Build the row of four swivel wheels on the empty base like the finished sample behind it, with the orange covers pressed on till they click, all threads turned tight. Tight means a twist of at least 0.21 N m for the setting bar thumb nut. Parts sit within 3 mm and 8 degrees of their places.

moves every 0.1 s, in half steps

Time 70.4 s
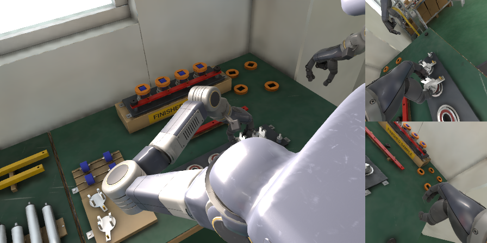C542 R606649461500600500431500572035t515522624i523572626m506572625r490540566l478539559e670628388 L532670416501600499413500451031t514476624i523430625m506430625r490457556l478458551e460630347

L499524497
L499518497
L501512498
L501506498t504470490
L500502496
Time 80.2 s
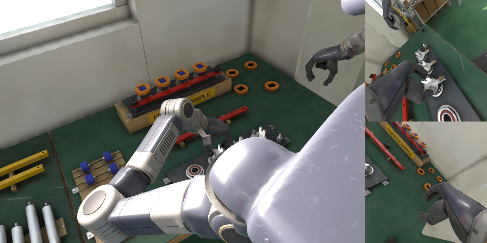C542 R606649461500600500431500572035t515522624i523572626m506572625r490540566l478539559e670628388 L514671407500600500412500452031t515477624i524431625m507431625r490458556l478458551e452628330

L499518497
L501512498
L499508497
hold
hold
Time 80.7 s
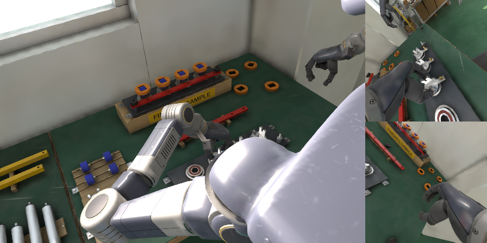C542 R606649461500600500431500572035t515522624i523572626m506572625r490540566l478539559e670628388 L514674407500600500412500452031t515477624i524431625m507431626r490458556l478458551e452630329

L499500497500498500500t502476493i499513497m499513496r500499499
Lt501492498i500504499m500505499r500499500
Lt500501500i500499500m500499500r500501500
L499496497t500502500i499498500m500498500r500501500
L499476497t500503500i499497500m500497500
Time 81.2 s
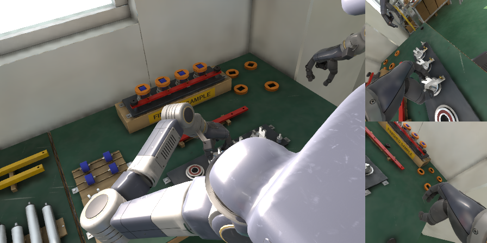C542 R606649461500600500431500572035t515522624i523572626m506572625r490540566l478539559e670628388 L513674406500600500413500451036t515479624i524428626m507428626r490458556l478458551e452630329

L493454495t500501500i500499500m500499500e489474506
L463444484500498500500t500505500i500495500m500495500r500500502l500501501e480468484
L426448474500494500500t500505500i500495500m499495499r500501504l500500503e477476453
L398468463500492500500t500504500l501502505e482488431
L383488458500492500500r500501506l500501503e488496425
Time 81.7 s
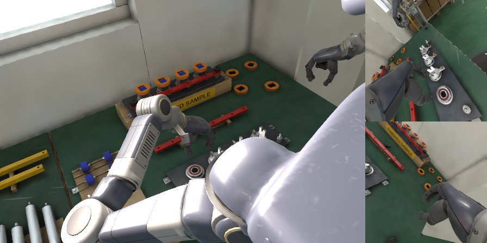C542 R606649461500600500431500572035t515522624i523572626m506572625r490540566l478539559e670628388 L496662401499600500415500447047t515484624i523422626m506422625r490459560l478460555e448624320

L379496458500492500500l501502503e494498427
L379498458498494499500r500500504l501501503e498496437
L378498460498494499500r500500502e498492448
L380500461499492502500t500499500r500500502l500500502e499490457
L381500459499492502500e498488465
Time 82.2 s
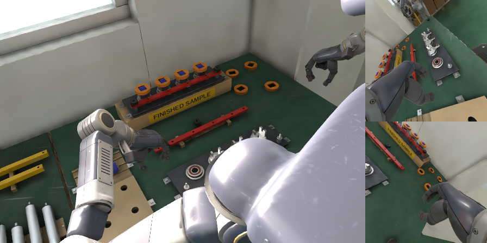C542 R606649461500600500431500572035t515522624i523572626m506572625r490540566l478539559e670628388 L463662389500600500419500441047t515484624i523422626m506422625r490460566l479461559e447623303

L381498459500492500500e499486476
L381498459500492500500e497484486
L381496459499494502500e493480495
L385498460499494502500e490476505
L396498464500492500500e489476513
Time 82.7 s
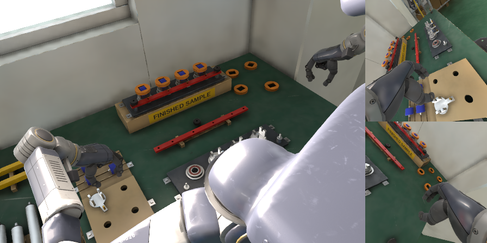C542 R606649461500600500431500572035t515522624i523572626m506572625r490540566l478539559e670628388 L433661379500600500423500437047t515484624i523422626m506422625r490460566l479461559e446618299

L421504472
L448510480499496502500
L474508490
L493504497
hold
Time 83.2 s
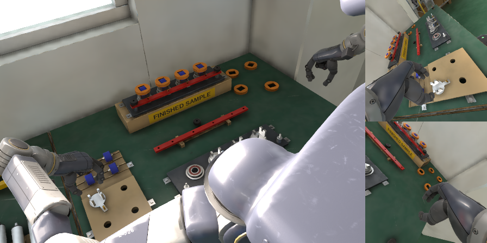C542 R605649461500600500431500572035t515522624i523572626m506572625r490540566l478539559e670628388 L420663375500600500425500434047t515484624i523422626m506422625r490460566l479461559e445617301

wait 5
L503500499
hold
hold
hold
L503518497
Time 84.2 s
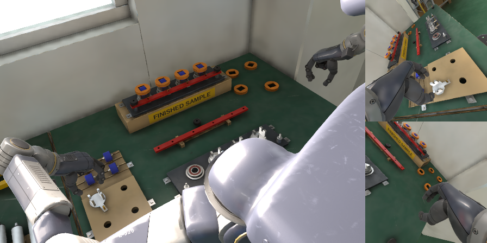C542 R605649461500600500431500572035t515522624i523572626m506572625r490540566l478539559e670628388 L420663375500600500425500434047t515484624i523422626m506422625r490460566l479461559e445617301

L505538498500502500500
L503550499
L503550499
L503540499e504512506
L501526498e500504504
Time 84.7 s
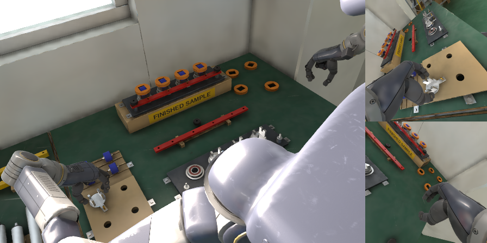C542 R605649461500600500431500572035t515522624i523572626m506572625r490540566l478539559e670628388 L421675375500600500424500435047t515484624i523422626m506422625r490460566l479461559e447622302

L501512498500500500500
hold
hold
hold
Lt500492500i500509500m500508500
L503498499t500488500i500512500m500512500
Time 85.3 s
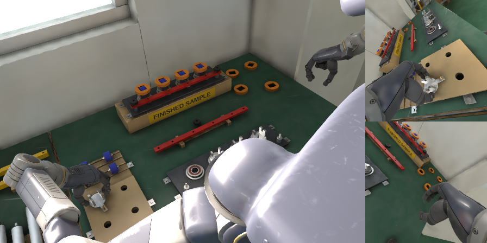C542 R605649461500600500431500572035t515522624i523572626m506572625r490540566l478539559e670628388 L421677375500600500424500435043t515482624i523424626m506424625r490460566l479461559e447622302

Lt500489500i500511500m500511500
Lt501493499i500503499m500501499r500500499
Lt502481495i499507498m500505497r500500497l500500498
Lt503469490i498512496m499511495l501500497
L501496498i498514496m499513495r500500497
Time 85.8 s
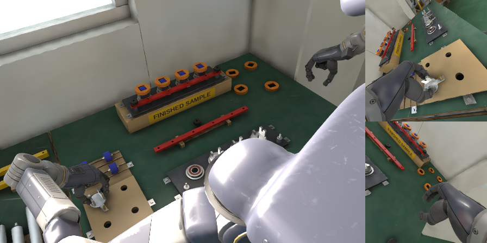C542 R605649461500600500431500572035t515522624i523572626m506572625r490540566l478539559e670628388 L421677375500600500424500435032t515476624i524429626m506429625r490460564l479461557e447622302

L503488499t503470489i498518494m499516494r500500497l501499497
L503468499i498519495r500500497
L513448501500502500500r500500497l500500498
L551446513500506500500t503469489i499517495m500515495r500500497l500500498
L591456524500508500500e503498482
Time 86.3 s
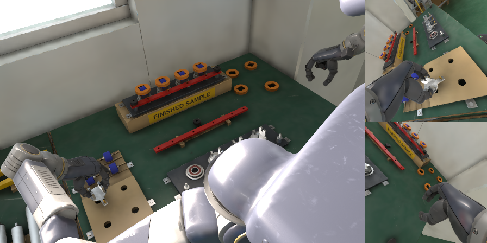C542 R605649461500600500431500572035t515522624i523572626m506572625r490540566l478539559e670628388 L426668376500600500423500436031t515476624i523430626m506430625r491460559l479460554e446620300

L617474530500510500500i498517495r500499498l500499498e506508485
L629490532500510500500e508518497
L630496535501510498500e506520507
L630496535501510498500t504469489r499499499l500499499e504516519
L630496535501510498500e502514529
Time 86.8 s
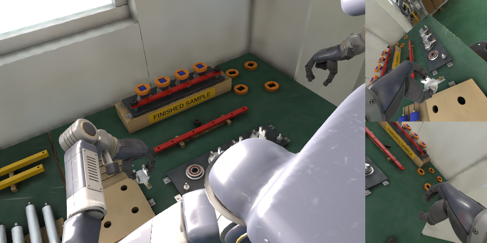C542 R606649461500600500431500572035t515522624i523572626m506572625r490540566l478539559e670628388 L459665386500600499417499444031t514476624i523430625m507430625r490459557l479459552e448624300

L630496535501510498500e500512539
L627496532500510500500r500499499e499510547
L617498530502508501500e502508552
L589502524503506499500e503508544
L561508515501504498500e504508534
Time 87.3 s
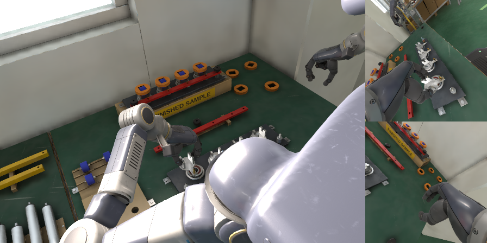C542 R606649461500600500431500572035t515522624i523572626m506572625r490540566l478539559e670628388 L491665395499600500413499451031t515476624i523430625m507430625r490458556l478458551e448626312

L530512505
L507512498
L499508497
hold
L499500497
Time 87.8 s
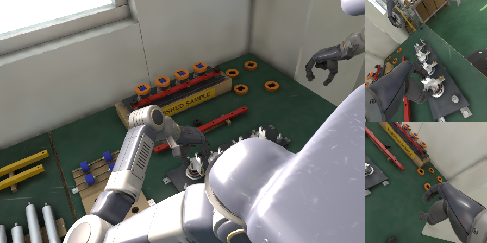C542 R606649461500600500431500572035t515522624i523572626m506572625r490540566l478539559e670628388 L495667396500600500413500451031t515476624i523430625m507430625r490458556l478458551e449628314

L499500497
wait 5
L499498497
hold
hold
hold
L501508498
L501518498
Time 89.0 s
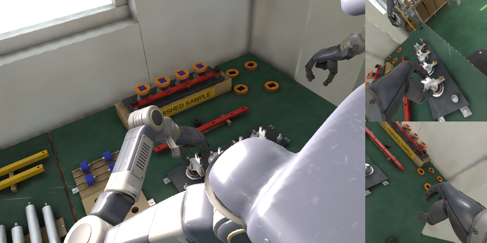C542 R606649461500600500431500572035t515522624i523572626m506572625r490540566l478539559e670628388 L495668396500600500413500451031t515476624i523430625m507430625r490458556l478458551e449628314

L501524498
L501524498
L501520498
L499512497
L499506497
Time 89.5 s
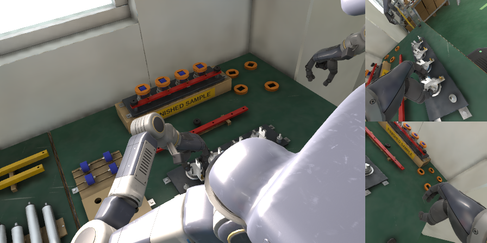C542 R606649461500600500431500572035t515522624i523572626m506572625r490540566l478539559e670628388 L495674396500600499413500451031t515476624i523430625m507430625r490458556l478458551e450631313

L501502498
hold
L501500498
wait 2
R477504500500502500500t500502500i500498500m500499500 Lt502484496i499509498m499508498
R448510502500506500500t500508499i500495499m500496499r500500498l500500499 L501500498500498500500t500499500i500501500m500501500
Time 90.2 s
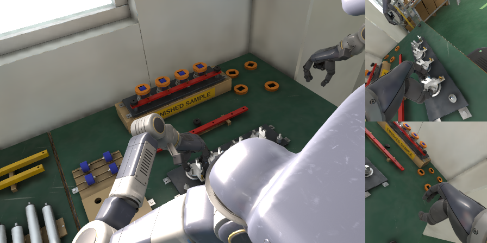C542 R602650461500600500432500573033t515523624i523570626m506571625r490540566l478539559e670628389 L495674396500600500413500451032t515477624i523430626m506430625r490458556l478458551e450631313

R415518504500510500500t500503500i500498500m500498500r499500500l501500500 Lt500501500i500498500m500499500
R391524505500514500500t500498500i500501500m500501500r500500501e463502569 L499498497t500502500i500497500m500497500
R378528505500514500500r500500501l500500501 L499478497500494500500t500503500i500496500m500496500
R376528506502514501500m500501500 L496454500500484500500t500506500i500495500m500494500r500501502l500501501e489478496
R376528506502514501500 L483446517502454501500t500504500i500497500m500497500r500503503l500501504e487474489
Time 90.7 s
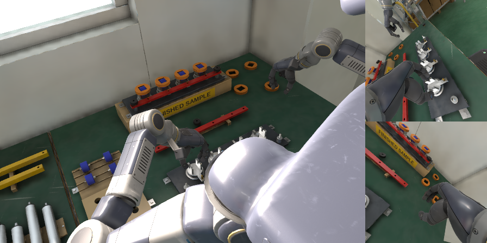C542 R571657463500600500441500581033t515523624i523570625m506571625r490540566l478539560e657629408 L494668397500600499419500442044t515482624i523424626m506424625r490459557l478459552e449629312

R376526504502516501500 L467452535500426500500t500496500i500504500m500504500r500502510l501502508e488478487
R381526504500516500500 L454472547500414500500t501489499i500506499m500505499r500500507e493488495
R389526505500514500500 L446492557500410500500t500496500i500503500m500503500r500499505e498496510
R415526504502510501500 L443502560502410501500t501493499i500504499m500504499e503502527
R444522500502506501500 L442506561502410501500t501484496i499509498m500509498r500500498l500500498e504506540
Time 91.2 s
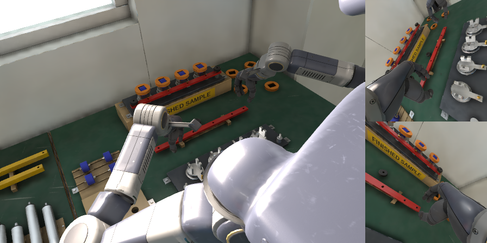C542 R543665465500600500451500587033t515523624i523570625m506571625r490540566l478539560e633631425 L480664411500600500487500401028t515474624i523431625m506430625r490460565l479461559e448626313

R475514499 L445506560502410501500t500502500i501500500m500501500r500500501l500500501e508508557
R496506500 L448504557499414502500i500497501r500500501l500500501e512506569
R503502499 L459508546499432502500e514506563
L470514534500452500500m500498501e514506546
L484514515500474500500i500499500
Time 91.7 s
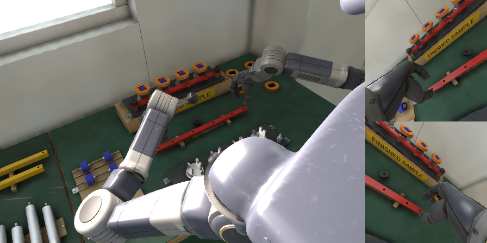C542 R541666465500600500452500587033t515523624i523570625m506571625r490540566l478539560e630631426 L468666424501600500547499412033t515477624i523430625m506429625r490460566l479461560e451628328

hold
hold
L501500498
hold
hold
hold
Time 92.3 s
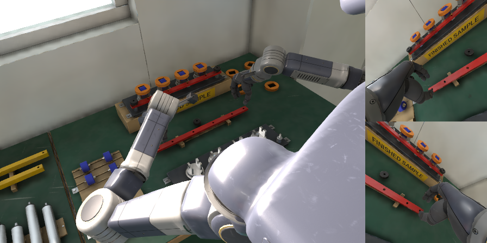C542 R541666465500600500451500587033t515523624i523570625m506571625r490540566l478539560e630631426 L468667424500600500548500412033t515477624i523429625m506429625r490460566l479461560e451628328

hold
R503498499
hold
R503498499
hold
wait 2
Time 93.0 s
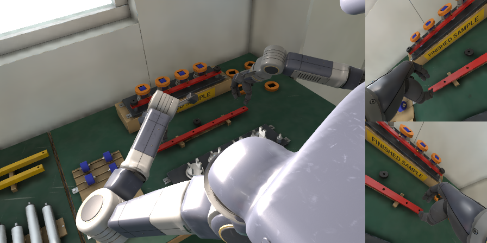C542 R541666465500600500452500587033t515523624i523570625m506571625r490540566l478539560e630631426 L468667424500600500548500412033t515477624i523429625m506429625r490460566l479461560e451628328

R499518497 L501518498
R499540497 L503538499501500503500
R498552499 L503550499
R501552498 L501550498
R501540498 L499540497e506514496
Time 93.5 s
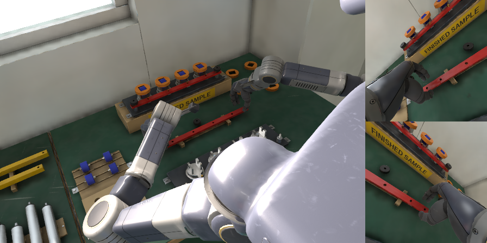C542 R541676465500600500452500587033t515523624i523570625m506571625r490540566l478539560e630636422 L468677425499600500548500412033t515477624i523429625m506429625r490460566l479461560e454633327

R501526498 L501526498e503506499
R501510498 L501510498
R501502498
hold
hold
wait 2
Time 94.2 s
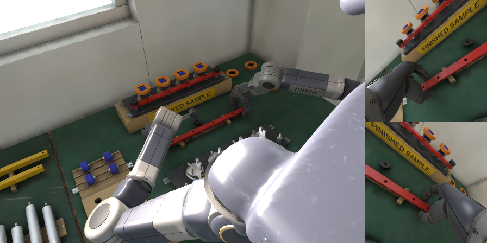C542 R541680465500600500452500587033t515523624i523570625m506571625r490540566l478539560e630638421 L468680424499600500548500412033t515477624i523429625m506429625r490460566l479461560e454634326

Rt500508500i500492500m500492500 Lt500492500i500508500m500509500
Rt500503500i500499500m500499500 L501498498500498500500t500498500i500501500m500502500
Rt500511498i500495499m500496499r500500498l501500498 Lt501490498i500505499m500505498r500500498l500500498
Rt500504500i500495500m500495500r499500500l501500500 L501500498500500500500t500497500i500505500m500506500r499500500l500501500
Ri500496500m500496500r500500501 L501500498i500504500m500504500r500500501
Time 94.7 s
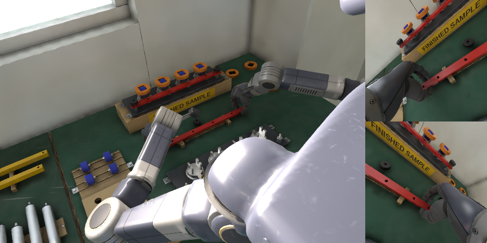C542 R541680465500600500452500587018t515531624i524564625m506564625r490540565l479539559e630638421 L468680425499600500549500413019t516470624i523436625m506437625r490460565l479461559e454634327

Rt500496501i500502500m500496500r500500501l500500501 Lt499504501i500504500m500499500r500500501l500500501
R501498498t500506498i500498499m500498499l500500499 L501498498t500497499i500502499m500502499
R501492498t501515495i499492498m500494497r500500497l500500497 L501492498t501487496i499506498m499507497r500500498l501499498
R501472498t502524491i498487496m499490495e499484513 L501472498t502477493i499510497m499512496r500500497
R503450493m499489495r500500497l501500497e502476516 L505452493t502477492i498511496m499511495r500500497l501500497
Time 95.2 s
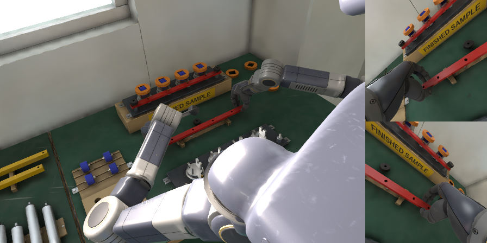C542 R541676465500600500451500587015t515533623i523562625m506562624r490540563l479539557e630637422 L468676424499600500549500413015t515468623i524439625m506439625r490460564l479460558e454633327

R514430473i498488496m499489495r500500497e510476512 L514430473i498512496m500512495r500500497
R527422451l501501498e522480504 L527420451t502478492r500500497l500500498
R543444422r500500497l500501498e535496486 L543442422r500500497l500500498
R555472401l500500498e547512467 L554474399r500500497l500500498
R559490390r500501497l500500498e551520457 L559492390r500499497l500499498
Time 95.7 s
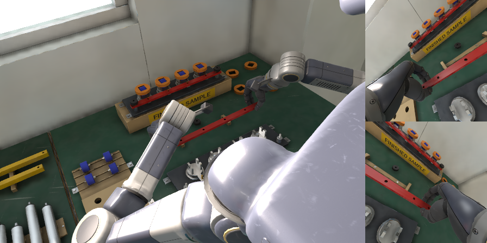C542 R551663446499600501451499587014t515533623i523562625m506562624r490540560l479540554e638634420 L478663406499600501548501413015t515469624i523439625m507439624r490460559l479460554e451631319

R559496390e548520452 L559496390e506518440
R557498396e545518451 L557498396r500499498l500499498e507516443
R553502407r500501498l500501498e542514452 L553502407e511514449
R538520435e534512455 L537520433e512514457
R521534463e524510464 L521534463r499499499l500499499
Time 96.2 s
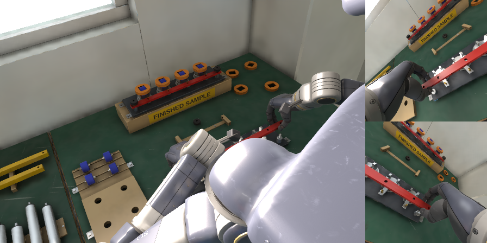C542 R564665423500600501452499587014t515533623i523562625m506562624r490541557l478541551e651639406 L491665383499600501549501413015t515469624i523439625m507439624r490459557l478459552e453635304

R508532486r499501499l500501499 L508530486
R501520496 L501518496
R501510498 L501510498r500499499
L501504498
L501502498
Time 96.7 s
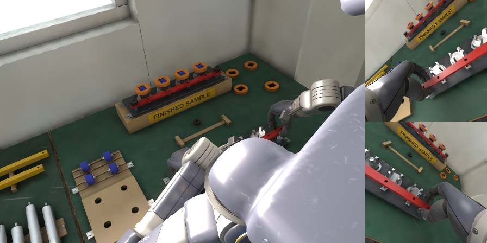C542 R564669423500600500451500587014t515533623i523562625m506562624r490542556l478542550e653640403 L492669382499600500549500413015t515469624i523439625m507439624r490458556l478458551e455637301

R501500498
hold
hold
hold
R501508498 L501508498
R501518496500502500500 L500516500500502500500
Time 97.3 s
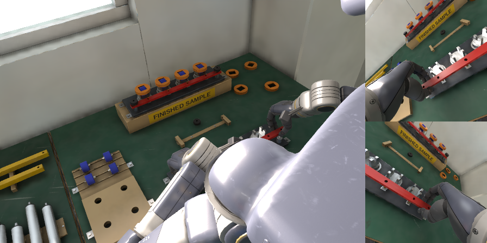C542 R564670423500600500451500587014t515533623i523562625m506562624r490542556l478542550e653640403 L492670382499600500548500413015t515469624i523439625m507439624r490457556l478458551e455637300

R501516498 L500514500
R501510498 L500508500
R500506500 L500506500
hold
R501502498 L501502498
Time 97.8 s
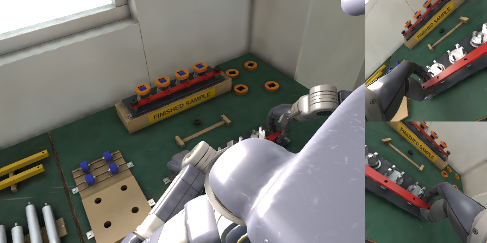C542 R564673423500600500452500588014t515533623i523562625m506562624r490542556l478542550e654641401 L491673382499600500548500412015t515469624i523439625m507439624r490457556l478458551e455637299

R501504496 L501502496
R501506496 L501504496
R501506498 L501506498
hold
hold
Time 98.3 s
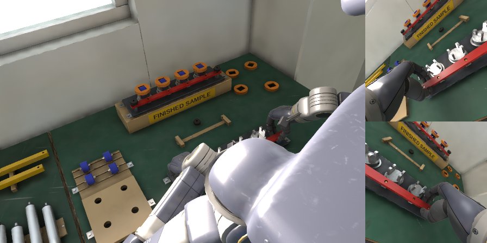C542 R564674422500600500452500588014t515533623i523562625m506562624r490542556l478542550e654641401 L491674382499600500548500412015t515469624i523439625m507439624r490457556l478458551e456637298

R503500499 L503500499
hold
hold
hold
R501504498t502520493i499488496m500489496r500501500 L501504498
R501508498 L501508498
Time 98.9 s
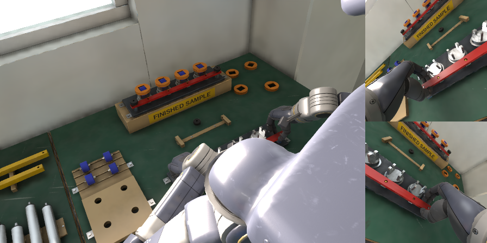C542 R564675423500600500452500588014t515532623i523562625m506562624r490542556l478542550e655641400 L492675382499600500548500412015t515469624i523439625m507439624r490457556l478458551e456638298

R501508498 L501508498
R501508498 L501508498
hold
R501502498 L501502498
hold
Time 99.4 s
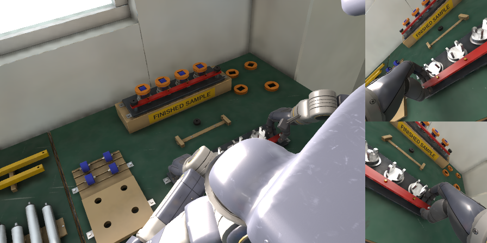C542 R564676423500600500452500588014t515532624i523561625m506562625r490543556l478542550e655641400 L492677382499600500548500412015t515469624i523439625m507439624r490457556l478458551e456638297

hold
Rt502516495i499491497m500493497 Lt501483494i499508497m499509496
Rt501506499i500497499m500497499 Lt500494498i500503499m500503499
Rt500499500i500501500m500501500 Lt500501500i500499500m500499500
R501498498t500498500i500502500m500502500 L501498498t500502500i500498500m500498500
R501476498t500497500i500504500m500504500 L501478498t500503500i500496500m500497500
R496450500500496500500t500501500i500501500m500501500 L496452499500502500500t500503500i500496500m500496500
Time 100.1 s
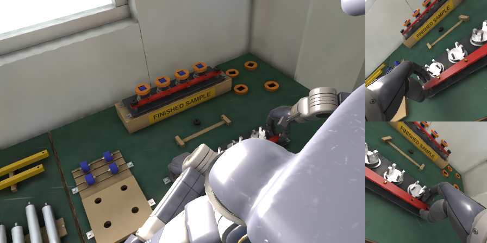C542 R564673423500600500452500588021t515528624i524564625m506565625r490543556l478542550e654641400 L491673382500600500548500412021t515472624i523436625m507436625r490457556l478458551e456638298

R474434512500474500500t500496500i500505500m500505500r500499501l500499501 L478426491500506500500t500503500i500496500m500495500r500500503l501502502e478466496
R447436527500452500500t500492500i500508500m500508500r500499502l501497503 L453414482500510500500i500497500r500501504l500501503
R414462544500438500500i500508500r500498506l500499504e458452580 L423430471500512500500i500498501m500497501r500502507l500502506
R389492556500430500500t500495500m500505500r500499504l501499503e443454583 L401456462500514500500r500500504
R380506561499428502500i500502501m500502501r500498504l501500505e428458577 L388470457500512500500i500499500r500500503l500500503
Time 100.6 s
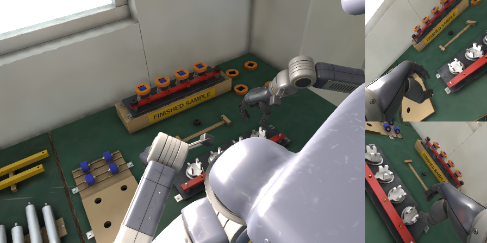C542 R543663433501600499415501552037t515521624i524573625m506573625r490541561l478540555e644631419 L472656376499600500538500408028t515475624i523432626m507431625r490459563l478461557e453625283

R380508561499428502500r500498503 L386474456501512498500r500500502l501500502
R384508563501430503500r500499503l500500504 L390474458503512499500r500500502
R387510562501432503500l500500502 L394476459502512501500r500500502
R397510557501440503500r500501502 L405478464499512502500l500500501
R410508551501446503500 L418482469500510500500r500501501
